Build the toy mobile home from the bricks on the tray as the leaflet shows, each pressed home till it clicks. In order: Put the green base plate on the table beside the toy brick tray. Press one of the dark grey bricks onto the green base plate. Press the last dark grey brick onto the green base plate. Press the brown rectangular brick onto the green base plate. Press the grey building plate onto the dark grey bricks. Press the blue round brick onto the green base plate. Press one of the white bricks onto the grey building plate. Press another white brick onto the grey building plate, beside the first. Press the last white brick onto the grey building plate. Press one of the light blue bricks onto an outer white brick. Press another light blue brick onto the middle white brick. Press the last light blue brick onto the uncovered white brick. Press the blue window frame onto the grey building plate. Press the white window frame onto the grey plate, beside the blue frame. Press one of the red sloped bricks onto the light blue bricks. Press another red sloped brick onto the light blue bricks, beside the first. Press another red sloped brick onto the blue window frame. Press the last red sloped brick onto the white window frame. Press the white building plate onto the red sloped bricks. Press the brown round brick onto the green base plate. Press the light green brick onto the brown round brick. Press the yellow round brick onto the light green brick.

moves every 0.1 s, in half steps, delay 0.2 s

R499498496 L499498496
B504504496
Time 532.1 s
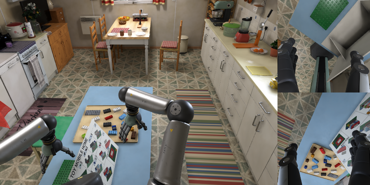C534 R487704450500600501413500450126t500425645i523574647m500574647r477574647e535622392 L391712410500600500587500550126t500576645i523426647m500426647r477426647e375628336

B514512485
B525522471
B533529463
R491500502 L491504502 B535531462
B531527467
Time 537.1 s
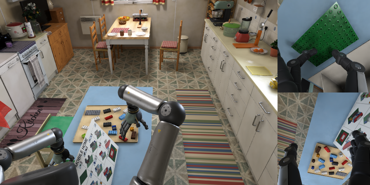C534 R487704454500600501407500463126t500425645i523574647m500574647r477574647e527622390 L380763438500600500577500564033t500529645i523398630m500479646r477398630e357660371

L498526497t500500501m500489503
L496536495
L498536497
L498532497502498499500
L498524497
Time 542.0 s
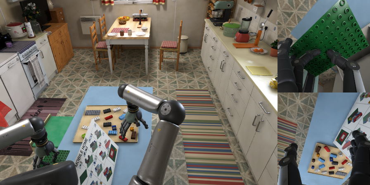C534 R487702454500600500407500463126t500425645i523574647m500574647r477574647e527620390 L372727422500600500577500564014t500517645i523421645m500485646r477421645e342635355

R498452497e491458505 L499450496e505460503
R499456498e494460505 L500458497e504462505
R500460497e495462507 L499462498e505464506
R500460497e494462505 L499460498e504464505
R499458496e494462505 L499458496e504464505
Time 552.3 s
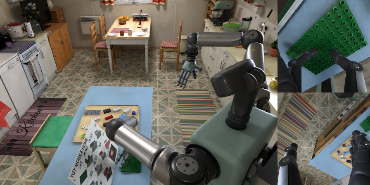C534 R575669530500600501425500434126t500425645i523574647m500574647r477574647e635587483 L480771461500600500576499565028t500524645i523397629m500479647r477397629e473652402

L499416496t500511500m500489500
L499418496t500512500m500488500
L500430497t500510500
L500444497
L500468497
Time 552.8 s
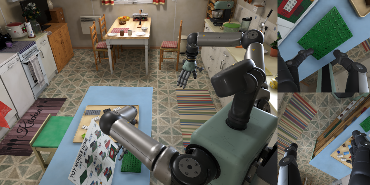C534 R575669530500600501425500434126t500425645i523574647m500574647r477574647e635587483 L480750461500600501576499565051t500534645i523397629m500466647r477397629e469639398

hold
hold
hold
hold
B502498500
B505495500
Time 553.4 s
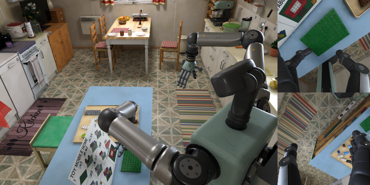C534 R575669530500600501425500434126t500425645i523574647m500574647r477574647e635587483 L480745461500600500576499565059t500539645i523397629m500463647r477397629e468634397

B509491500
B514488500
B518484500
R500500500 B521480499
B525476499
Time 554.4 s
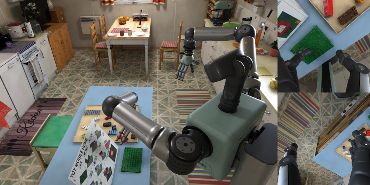C534 R576668554500600501425500434126t500425645i523574647m500574647r477574647e636587507 L481745486500600500576499565059t500539645i523397629m500463647r477397629e469634422

B543461500
B545458499
B547456499
B548455499
B550453499
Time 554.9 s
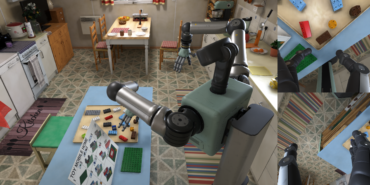C534 R578668585500600501425500434126t500425645i523574647m500574647r477574647e637587538 L482745517501600500576499565059t500539645i523397629m500463647r477397629e470634454

B552452499
B552451499
B553451499
B553450500
B555449499
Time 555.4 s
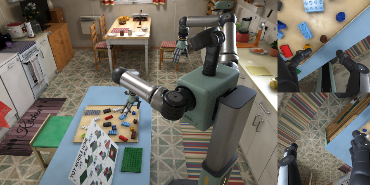C534 R580669624500600501425500434126t500425645i523574647m500574647r477574647e639587576 L484745556501600500576499565059t500539645i523397629m500463647r477397629e472634492

B553451499
B552451499
B552451500
B551453499
B549454499
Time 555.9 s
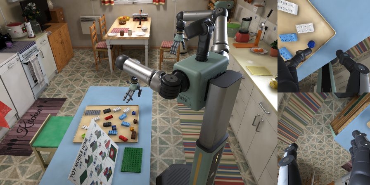C534 R582669665500600500424500435126t500425645i523574647m500574647r477574647e641587616 L486745597501600500576499564059t500539645i523397629m500463647r477397629e473634533

B547456499
B546457500
B544460500
B544460502
B539464499
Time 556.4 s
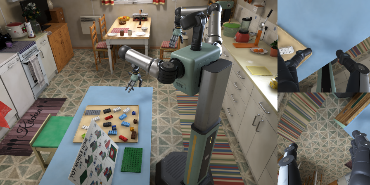C534 R584669701500600500424500435126t500425645i523574647m500574647r477574647e644587652 L487745634501600500577499564059t500539645i523397629m500463647r477397629e475634570

B535466498
B532469498
B529472499
B526477500
L498502494500500500500 B523480500
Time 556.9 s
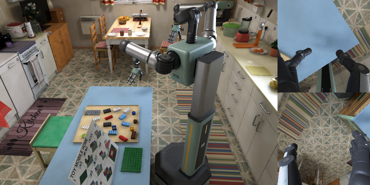C534 R586668730500600501424500435126t500425645i523574647m500574647r477574647e648587681 L490744663500600501577499564059t500539645i523397629m500463647r477397629e476633599

B519483500
B515486500
B512489499
B507492499
B503496500
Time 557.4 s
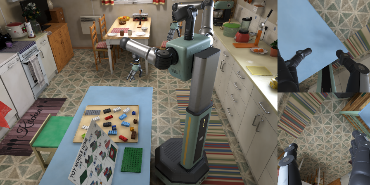C534 R585668746500600501424500435126t500425645i523574647m500574647r477574647e648587697 L489745678501600500577499564059t500539645i523397629m500463647r477397629e477633615

hold
L502500496
hold
hold
hold
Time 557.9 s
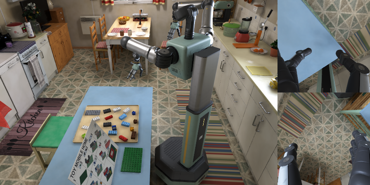C534 R586668748500600501424501435126t500425645i523574647m500574647r477574647e649587700 L490744681500600501577499564059t500539645i523397629m500463647r477397629e477633618

hold
hold
hold
R503502498
R503510498e468506508 L503506498e502516503
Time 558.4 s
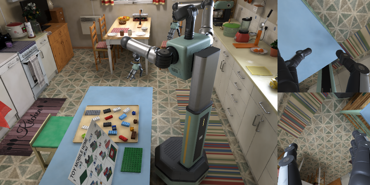C534 R586668749500600501424500435126t500425645i523574647m500574647r477574647e649587700 L490745682500600500577499564059t500539645i523397629m500463647r477397629e477633618

R504524499e468522508 L504522499e502532503
R506538501e468536508 L504538499e502548503
R506544501e469540506 L503544500e502552503
R504542499e469540506 L503542500e502550503
R506530498e468532505 L503530498e501540502
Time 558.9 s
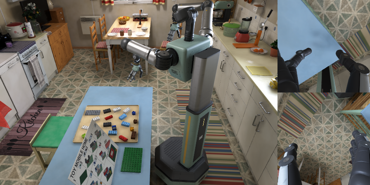C534 R586673748500600501424500435126t500425645i523574647m500574647r477574647e648591700 L490749681500600500577499564059t500539645i523397629m500463647r477397629e477638618

R506514498 Le502524503
hold
hold
L504502499
hold
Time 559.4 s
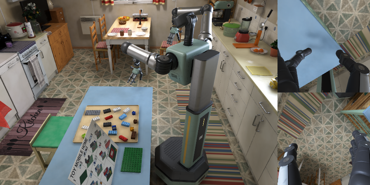C534 R586679748500600501424501435126t500425645i523574647m500574647r477574647e648598700 L490755681500600500577499564059t500539645i523397629m500463647r477397629e477644618

L503502498
L494500487
L485500471
L472498455
L464498444500494500500
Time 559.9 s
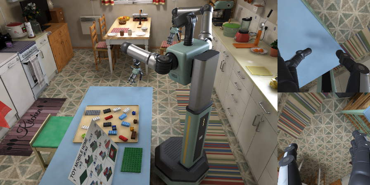C534 R586680748500600501424500435126t500425645i523574647m500574647r477574647e648598700 L489756680500600500577499564059t500539645i523397629m500463647r477397629e477644617

L458498437500470500500
L454500429500444500500
L453500428500432500500
L454500429500432500500
L454498432499434498500
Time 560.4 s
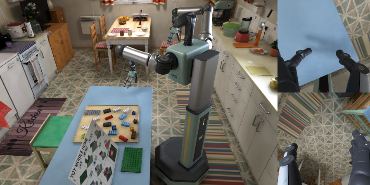C534 R586679748500600501424500435126t500425645i523574647m500574647r477574647e648598700 L478755665500600501561499579059t500539645i523397629m500463647r477397629e466643602

L453498430497434500500
L454498429498434501500
L453500428500432500500
L453500430500434500500e485508433
L454498429499434498500
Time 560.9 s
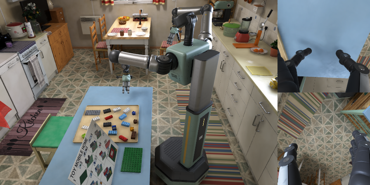C534 R586679748500600501424500435126t500425645i523574647m500574647r477574647e648598700 L463755644500600501494499600059t500539645i523397629m500463647r477397629e456647576

L454498432500434500500
L453500430498432501500
L453498428497432500500
L454498429500434500500
L453498430500434500500
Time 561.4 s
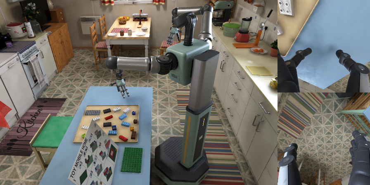C534 R586679748500600501424500435126t500425645i523574647m500574647r477574647e648598700 L449755624500600500435500576059t500539645i523397629m500463647r477397629e454649556

L453498430500434500500
L455498431500434500500e507506457
L454500429500434500500
L453502430500440500500
L455506431500448500500
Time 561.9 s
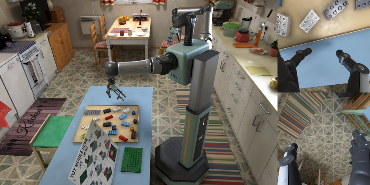C534 R586679748500600501424500435126t500425645i523574647m500574647r477574647e648598700 L435754605500600501402500522059t500539645i523397629m500463647r477397629e457651538

L461512441498470501500
L471516454
R506502501 L483522472
L494524487500500500500
L502514496
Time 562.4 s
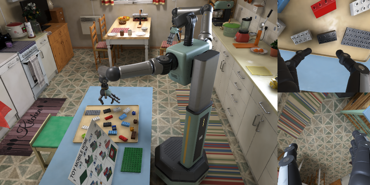C534 R586679748500600501424500435126t500425645i523574647m500574647r477574647e648598700 L424757590500600500400500491059t500539645i523397629m500463647r477397629e459653531

hold
hold
hold
hold
hold
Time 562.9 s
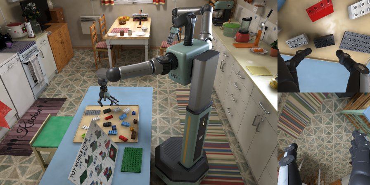C534 R586680748500600501424500435126t500425645i523574647m500574647r477574647e648598700 L423760588500600500400500491059t500539645i523397629m500463647r477397629e459654531

L506500501
L508500501
L508500501
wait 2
L503512495
L503528490
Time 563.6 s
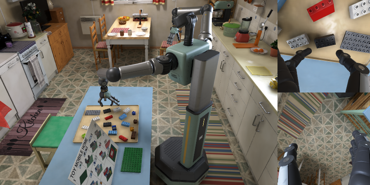C534 R586680748500600501424500435126t500425645i523574647m500574647r477574647e648598700 L424760588500600500400500491059t500539645i523397629m500463647r477397629e459654531

L503532490
L502530493
L503522498
L506516498
L504508499
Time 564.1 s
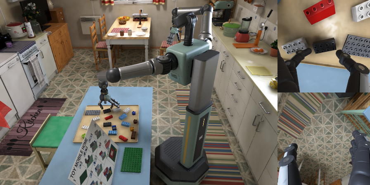C534 R586679748500600501424500435126t500425645i523574647m500574647r477574647e648598700 L423767587500600500400500491059t500539645i523397629m500463647r477397629e458656532

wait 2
Lt500498500m500502500
Lt500495500m500505500
Lt500491500m500509500
Lt500489500m500511500
Lt500498499m500503499
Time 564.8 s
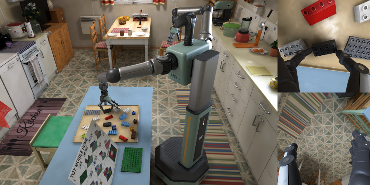C534 R586680748500600501424500435126t500425645i523574647m500574647r477574647e648598700 L423769587500600500400500491057t500538645i523397629m500464647r477397629e458657532

Lt500496499i500503503m500507498r500503503
Lt500493498i500505504m500512497r500505504
Lt500492499i500506505m500512498r500506505
Lt500492499i500506505m500512498r500506505
Lt500492498i500506505m500513497r500506505
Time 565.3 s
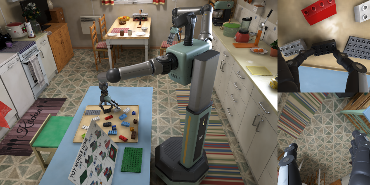C534 R586680748500600501424500435126t500425645i523574647m500574647r477574647e648598700 L423769587500600500400500491042t500531644i523399631m500472646r477399631e458657532

Lt500491498i500506505m500514497r500506505
L503498498t500490498m500515496e492500522
L503480498t500489497m500517495e492494516
L508456494e500486500
L520438474i500502501r500502501
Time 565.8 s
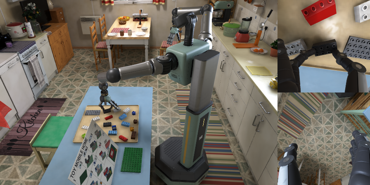C534 R586680748500600501424500435126t500425645i523574647m500574647r477574647e648598700 L423768587500600500400500491040t500530645i523408638m500473646r477408638e458656532

L537432447498502501500i500502501m500516495r500502501
L553450422500506500500i500502501r500502501
L562474405500510500500i500504502r500504502
L568492395499512498500t500490498i500505503r500505503
L569502394499512498500
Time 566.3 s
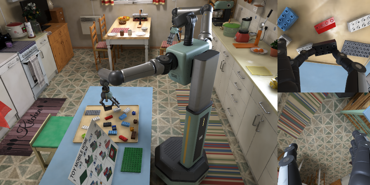C534 R586680748500600501424500435126t500425645i523574647m500574647r477574647e648598700 L430755576500600500400500493040t500530645i523411640m500473646r477411640e466655516

L571506396499512498500i500505503r500505503e568510428
L570504399499514498500e570484434
L569502397500514500500e573464440
L569502394500512500500e583464447
L569502394500512500500e588474451
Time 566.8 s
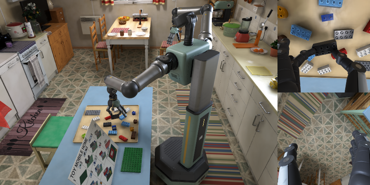C534 R586679748500600501424500435126t500425645i523574647m500574647r477574647e648598700 L448754548500600500400500505040t500530645i523417643m500473646r477417643e488658490

L567504394499512498500e587480459
L564504394499512498500e583482470
L560504392500512500500e584480477
L550504389500514500500e574482485
L541504384498514501500e562484492
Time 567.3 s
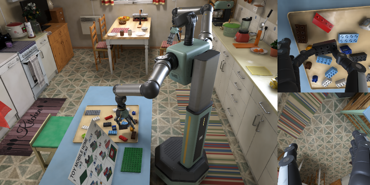C534 R586679748500600501424500435126t500425645i523574647m500574647r477574647e648598701 L466755518500600499401501517040t500530645i523418644m500473646r477418644e518649476

L531504378498512501500e546486497
L521504379500512500500e517472502
L511504379500514500500e475446510
L506504375500514500500e442432517
L502506376498512501500
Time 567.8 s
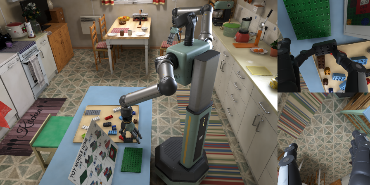C534 R586679748500600501424500435126t500425645i523574647m500574647r477574647e648598700 L476755486500600500404500529040t500530645i523418644m500473646r477418644e538642473

L503508381498510501500
L505512394
L504518415
L502526448
L502528473
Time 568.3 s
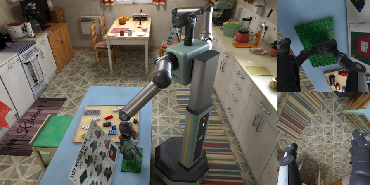C534 R586679748500600501424500435126t500425645i523574647m500574647r477574647e648598700 L476757453500600500408500538040t500530645i523418644m500473646r477418644e531634475

L501518492
L503506498
hold
hold
L508506501503502500500
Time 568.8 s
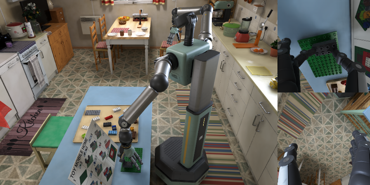C534 R586680748500600501424500435126t500425645i523574647m500574647r477574647e648598700 L476763445500600499408500538040t500530645i523418644m500473646r477418644e527638475

L510512500506504498500
L507512499
L504510502
L504512499
L504512499
